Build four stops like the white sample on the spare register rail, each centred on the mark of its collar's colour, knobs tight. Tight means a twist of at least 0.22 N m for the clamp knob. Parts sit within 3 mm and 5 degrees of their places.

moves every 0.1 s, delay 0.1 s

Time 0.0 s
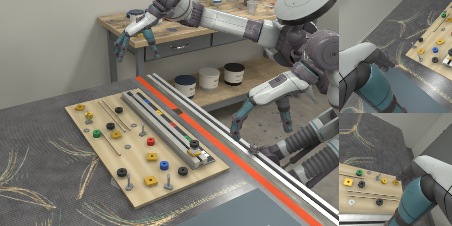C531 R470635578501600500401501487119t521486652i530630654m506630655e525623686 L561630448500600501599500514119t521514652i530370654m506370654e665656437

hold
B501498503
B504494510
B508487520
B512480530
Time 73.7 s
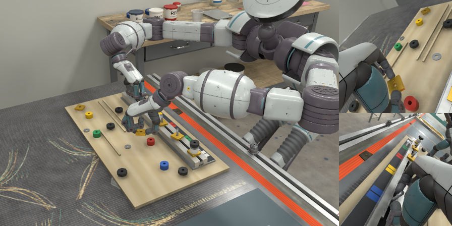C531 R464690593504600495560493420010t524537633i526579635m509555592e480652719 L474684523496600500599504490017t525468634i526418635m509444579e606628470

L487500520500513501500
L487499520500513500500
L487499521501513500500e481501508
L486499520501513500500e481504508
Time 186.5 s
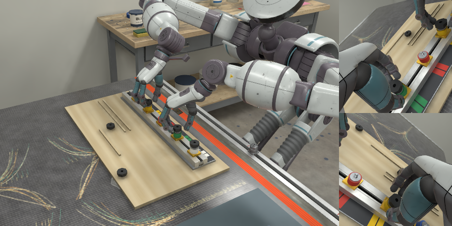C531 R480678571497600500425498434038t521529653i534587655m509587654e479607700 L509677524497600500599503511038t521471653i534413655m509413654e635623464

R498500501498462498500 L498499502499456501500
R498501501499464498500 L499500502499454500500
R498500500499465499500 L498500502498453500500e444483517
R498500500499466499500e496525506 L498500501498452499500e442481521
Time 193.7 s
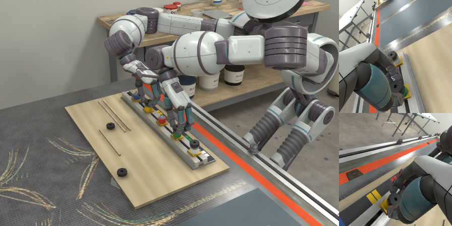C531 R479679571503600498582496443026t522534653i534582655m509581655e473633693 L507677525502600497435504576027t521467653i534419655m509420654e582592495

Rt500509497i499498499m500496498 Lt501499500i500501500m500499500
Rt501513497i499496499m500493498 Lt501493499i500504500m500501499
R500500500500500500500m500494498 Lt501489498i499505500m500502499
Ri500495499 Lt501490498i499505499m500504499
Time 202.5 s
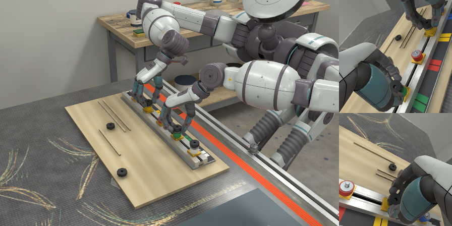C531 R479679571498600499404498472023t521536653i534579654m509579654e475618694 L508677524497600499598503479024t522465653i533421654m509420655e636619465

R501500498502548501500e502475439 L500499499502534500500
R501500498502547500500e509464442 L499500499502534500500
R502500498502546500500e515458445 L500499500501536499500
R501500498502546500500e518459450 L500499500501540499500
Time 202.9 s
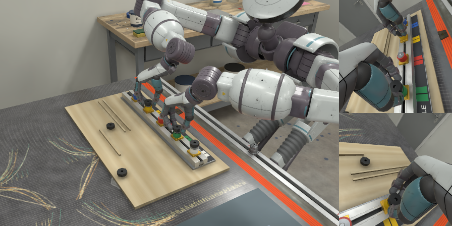C531 R480679571498600501411498546023t521536653i534579654m509579654e477604666 L508677524497600501571503430024t522465653i534421654m509420655e631627464

R500500499502545500500e521461454 L499500500501541499500
R500499499502542500500e517474462 L499499500501539499500i499507498m499510496
R500499499502533500500t503511497i499494498m500495498e512484472 L500499500501531499500t500489498i499504499m499507498
R499500500501514500500t501503500i500499500m500499500 L499499499500513499500t500498500i500501500m500502500
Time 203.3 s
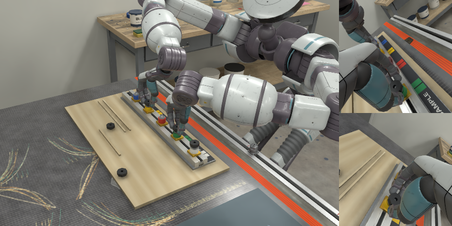C531 R479679570498600503447496585023t521536653i534579654m509579654e483594654 L508677524498600503529504404024t522465653i534421654m509420655e621631465

R499499501500494500500t500499500i500501500m500501500 L500499499500494499500t500501500i500499500m501499500
R500499501500478500500e501494513 L501500500500477499500
R500500500500467500500i500501500m500501500 L501500500500467499500t500501499m500499499
R501500500500458500500t500499500i500501500m500501500e499494530 L502500500500462500500i500499500e535487496
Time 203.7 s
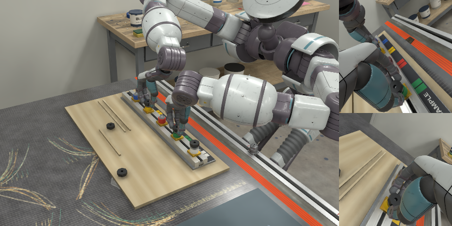C531 R479679571498600503431496572027t521534653i534581655m509581655e485590655 L508677524499600502548503412028t522467653i534420654m510418655e624631465

R501500501500452500500t500497500i500504500m500503500 L501499500500460500500t500503500i500496500m500497500
R501499502500451500500t500494500i500505500m500506500e488517552 L501499500500461501500t500504501i500494500m500494500
R500500502499452500500e481538561 L501500501500463501500i500494500
R499501502498453499500t500498500i499502500m500502500 L500500501500465501500i500497500m500498499
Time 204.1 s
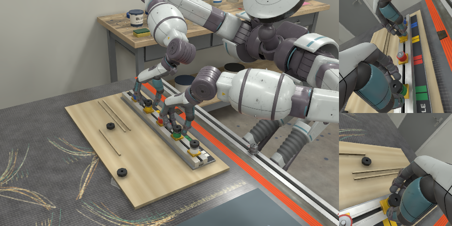C531 R480679571497600503402496520036t521529653i534585655m509586655e482592668 L508677524498600501583502445036t522470653i534415654m510413655e633625464

R499501502498453499500t500501500 L499500502500466501500m500501500
R500500502499453500500t500501500 L501500501500466501500i500501500e502498500
R500500502499454500500 L501500501500464501500e493513498
R499500501498455499500 L500500500500461500500e483513499
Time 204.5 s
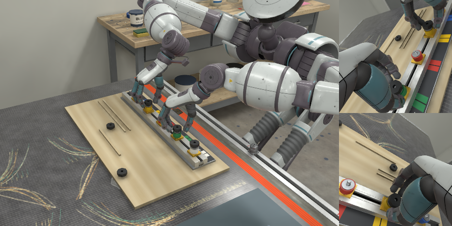C531 R480679571497600501412497453037t521529653i533586655m509587655e479604692 L508677524497600500600503491038t522471653i534413655m510413655e637621465

R498500501498457498500 L499500501499459500500
R498500502498460498500e505518533 L498500502499457500500
R498500502498463499500 L499500502499455500500
R499499500498465499500 L499500501499453500500e448483515
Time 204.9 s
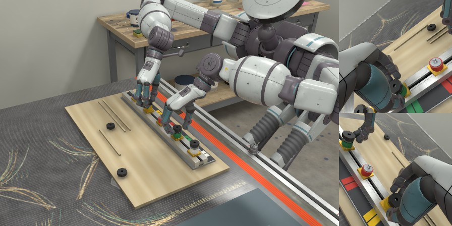C531 R479679571498600499454498411037t521529653i533586655m509587655e480613709 L508677524497600499587503549038t522471653i534413655m510413655e627622466

R499501500499466498500e497523507 L499501501498452499500
R498500500499467498500e494530503 L498500501498452499500
R498501500499466498500 L498500501498452498500e445481525
R499501500500465498500 L498500501499453498500e451464532
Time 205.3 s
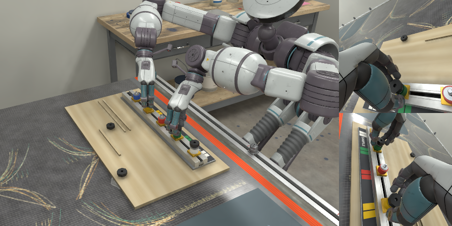C531 R479679571499600497501497400037t521529653i533586655m509587655e480621713 L508677524497600498537503593038t522471653i534413655m510413655e607616472

R499500500500463499500 L498499500498453499500e457455536
R500500500500461499500t500502500i500498500m500498500 L499498500498453499500t500498500i500502500m500502500e463456537
R500500499500460498500t500505500i500495500m500494500 L499499500499455498500t500494500i500505500m500506500e468462536
R500501498501461498500 L499499499499459498500e474473530
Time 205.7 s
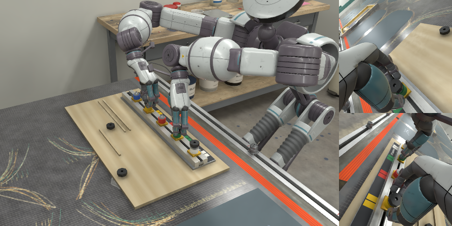C531 R479679572501600497553497415035t521530653i533585655m509586655e476629706 L507677525500600497472503596035t522470653i534415655m510414655e590601485

R499500498501469499500t500504500i500495500m500494500 L499499499499468499500t500495500i500505500m500506500e482481522
R500500499501479499500t500504500i500495500m500500499 L500499499499478499500t500496500i500505500m499500500e488485517
R501499500501489499500t500499500i500499500m500499500 L500499500500489499500t500497499i499501500m499502499
Rt500506499i500497499m500496499 Lt502490497i499503499m499505498
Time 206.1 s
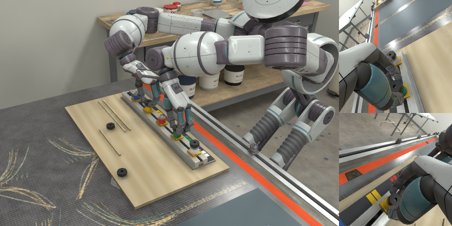C531 R479679571504600498582496443027t522533654i534581655m509581654e473633694 L507677524502600497436504577027t521466654i534419655m509418655e582592495

Rt501513497i499494498m500493498 L500499500500499500500t502487496i499505498m500506497e500497502
Rt501518495i499492498m500492497 Lt502489497m500506498
Lt502488497i499507498m500506498
Rt501517496i499491498m500491497
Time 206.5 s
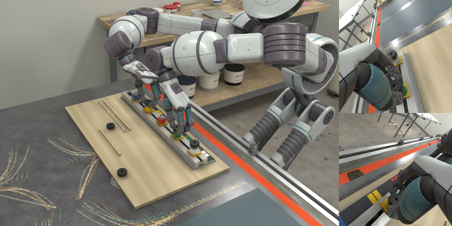C531 R479679571504600498582496444024t522535653i534580655m509580655e472633692 L507677524502600497435504576024t521464653i534419654m509420654e581591496

hold
Rt501517495
L501498500
hold
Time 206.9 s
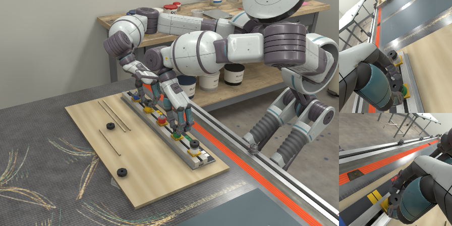C531 R479679571504600499582496443024t522535653i534579655m509580655e472633692 L507677524502600497435504576024t521464653i534419654m509420654e581591496

hold
R500500501500511500500 L501498500500512500500t502485496i499507498m500507498
R500500501500524501500 L501498500500524500500
R500500502500536501500 L502497500500530500500t502484496i499508498e517494492
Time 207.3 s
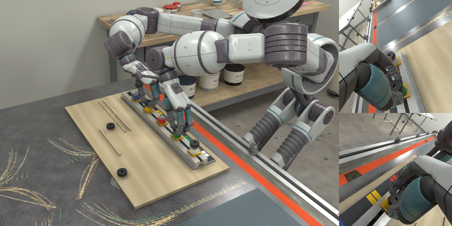C531 R479679571504600499576496435024t522535653i534579655m510580655e473633694 L507677524502600497444504583024t522464653i534419654m509421654e582591495

R501500502500543501500 L501498499500532501500t501483495m500507497
R500500502499543500500e512482536 L501498499500533501500i498509498
R501500501499539500500 L501498500500533501500
R501500500499536501500 L501498500500532501500e527511479
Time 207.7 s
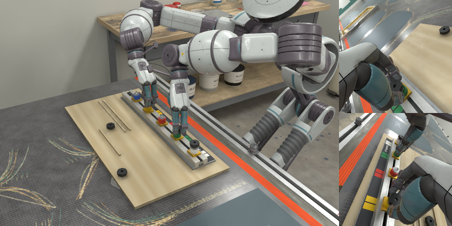C531 R479679571502600498528498404024t521535653i534579655m510580655e477628708 L508677524501600496487504599023t523464653i534420655m509421654e590589491

R501500500499535501500e509479514 L501498500500532501500e529522474
R501500500499535501500 L501498500500532501500e531529471
R501500500499534501500e502494501 L500498500501532501500e532534471
R501500500500535501500e496507494 L500498500501532501500e535537471
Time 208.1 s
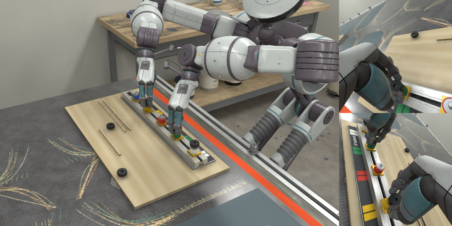C531 R479679571500600498478498403024t521535653i534579655m510580655e480620713 L508677524499600496532504595023t523464653i534419655m509421654e601597481

R500500500500538501500t503518495m499490496e493509484 L500498500501533501500t499483495
R501500500500540501500 L501498500501534501500
R501499500500539501500 L501498500501535501500e541514485
R500499499501532501500t502511497i499495498m499494498 L501498500501529501500t499489497i499506498m500505498
